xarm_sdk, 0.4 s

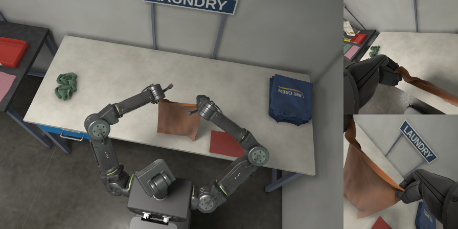R 519 -108 1272, 9 2 -100, 97 21 9, 0, tips 14 35 103, 15 49 105, 3 48 104, -10 43 102, -23 45 92. L 521 96 1272, 3 -36 -93, -63 -73 26, 0, tips 11 -49 98, 18 -46 105, 3 -44 104, -11 -41 102, -24 -42 92. Base. Camera -155 -62 2467, 45 6 -89, 18 -98 2
right.set_servo_cartesian([519.1, -108.5, 1271.9, 174.6, 0.0, 101.9])
right.set_gripper_position(4)
right.move_thumb(13.8, 35.2, 103.0)
right.move_index(15.4, 48.6, 104.6)
right.move_middle(3.3, 47.7, 103.9)
right.move_ring(-10.5, 43.4, 102.3)
right.move_little(-23.5, 44.8, 91.9)
left.set_servo_cartesian([520.8, 96.5, 1272.2, 164.5, -14.5, -36.6])
left.set_gripper_position(0)
left.move_thumb(10.7, -48.8, 98.1)
left.move_index(17.8, -45.7, 105.0)
left.move_middle(2.7, -44.4, 104.0)
left.move_ring(-10.9, -40.7, 102.4)
left.move_little(-23.6, -42.3, 91.9)
base.move(0.0, 0.0, 0.0)

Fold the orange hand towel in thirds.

right.set_servo_cartesian([474.0, -108.0, 1257.9, 178.9, 0.0, 101.9])
right.set_gripper_position(0)
right.move_thumb(16.1, 58.2, 90.9)
right.move_index(16.4, 33.8, 98.5)
right.move_middle(3.9, 42.1, 101.4)
right.move_ring(-10.5, 43.8, 102.3)
right.move_little(-23.4, 45.3, 92.0)
left.set_servo_cartesian([478.6, 97.3, 1257.5, 164.0, -14.3, -36.9])
left.move_thumb(15.7, -59.6, 91.0)
left.move_index(16.5, -30.6, 98.1)
left.move_middle(3.9, -38.5, 101.0)
left.move_ring(-10.9, -40.6, 102.4)
